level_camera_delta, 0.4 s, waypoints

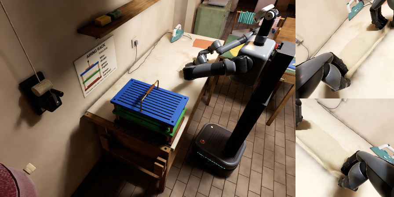R 540 1018 1626, 0 100 -1, -84 0 54, 20, tips 17 24 124, 25 62 125, 6 60 125, -14 59 121. L 395 1019 1425, 0 100 0, 61 0 -79, 15, tips 17 -29 123, 25 -61 124, 6 -59 124, -13 -40 67. Base. Camera 1885, 0 69 73, 100 0 0

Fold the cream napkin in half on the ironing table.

R498506504500500501484t500510500i500493500m500493500r500492500 L496504502500500500488t500493500i500507500m500507500r500500499 B500500500
